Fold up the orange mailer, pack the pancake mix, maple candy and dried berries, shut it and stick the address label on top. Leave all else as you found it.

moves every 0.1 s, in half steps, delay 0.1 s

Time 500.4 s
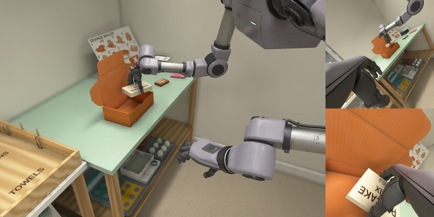C533 R462643522504600496430506571088t515494625i525597626m505597626r485597622l462592608e558602500 L526629375478594526560534428055t515489624i524418625m505418625r486418622l465418609e621561320

R456504450503446508500i500485502
R460504451503450508500i500485502r500495500
R475502467503468505500i500485502
Rt501527503i500485502
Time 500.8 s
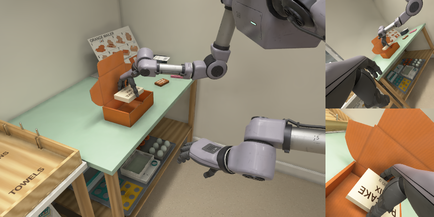C533 R454644513501600500410500544088t515494625i525597626m505597626r485597622l462592608e557602497 L526629375478594526560534428055t515489624i524418625m505418625r486418622l465418609e621561320

Ri500485502r500494501
R499498501499500501500i500485502
Ri500485502
Ri500485502
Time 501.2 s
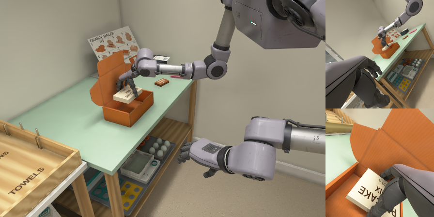C533 R454644513500600500410500543088t515494625i525597626m505597626r485597622l462592608e557602497 L526629375478594526560534428055t515489624i524418625m505418625r486418622l465418609e621561320

Ri500485502m499489500r500495500
Ri500485502m499489500
R500520500i500485502m499489500
R500558500i500485502m499489500r500494501
R501588499i500485502m499489500
R501596499i500485502m499489500
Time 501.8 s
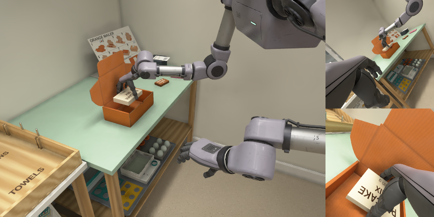C533 R454652513500600500410500543088t515494625i525597626m505597626r485597622l462592608e557602496 L526629375478594526560534428055t515489624i524418625m505418625r486418622l465418609e621561320

R500582500i500485502m499489500
R500556500i500485501r500495500
R500532500t500513502i500492501m500494500r500497500
Rt500501500i500501500m500500499r500500501
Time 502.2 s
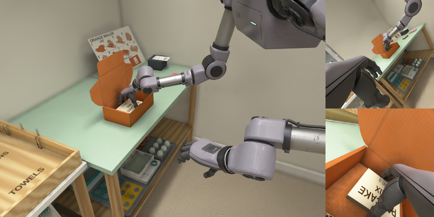C533 R454667513500600500410500543088t515494625i525597626m505597626r485597622l462592608e555602496 L526629375478594526560534428055t515489624i524418625m505418625r486418622l465418609e621561320

Rt500499500m500501500r500501500l500501500
Ri500501500m500501500r500501500
Ri500501500m500501500r500501500l500501499
Rt500501500m500501500r500502500l500502499
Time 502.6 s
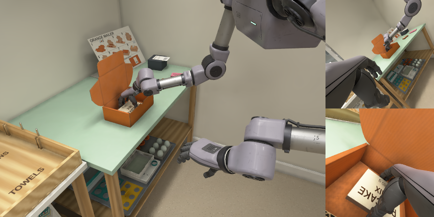C533 R454668513500600500410500544092t515492624i525599626m505598626r485598622l462592608e555602495 L526629375478594526560534428055t515489624i524418625m505418625r486418622l465418609e621561320

Rt500498499i500502500m500504500r500504500l499505498
Rt500497499i500502500l499505498
hold
Rt500499500
